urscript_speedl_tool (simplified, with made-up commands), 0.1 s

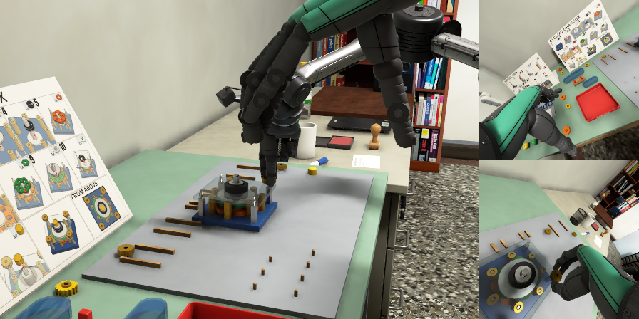R 60 331 1008, -1 100 -1, -1 1 100, 18, tips 14 30 124, 24 63 125, 6 63 125, -10 42 57, -22 41 51. L 74 101 434, 0 100 0, 98 0 -22, 96, tips 15 12 123, 21 -106 124, 4 -106 125, -13 -107 122, -28 -104 102. Base. Camera 408, 0 28 96, 100 -1 0

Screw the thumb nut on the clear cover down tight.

right: speedl(in_tool([0.000, 0.000, 0.000, 0.02, 0.00, 1.93]), a=5)
right: rq_move(247)
right: set_thumb([-0.005, -0.054, 0.020])
right: set_index([0.005, 0.021, 0.007])
right: set_middle([0.002, 0.024, 0.009])
right: set_ring([0.000, 0.000, 0.000])
right: set_little([0.000, 0.000, 0.000])
left: speedl(in_tool([0.000, 0.000, 0.000, 0.00, 0.00, 0.00]), a=5)
left: rq_move(0)
left: set_thumb([0.000, 0.000, 0.000])
left: set_index([0.000, 0.000, 0.000])
left: set_middle([0.000, 0.000, 0.000])
left: set_ring([0.000, 0.000, 0.000])
left: set_little([0.000, 0.000, 0.000])
set_base([0.000, 0.000, 0.00])
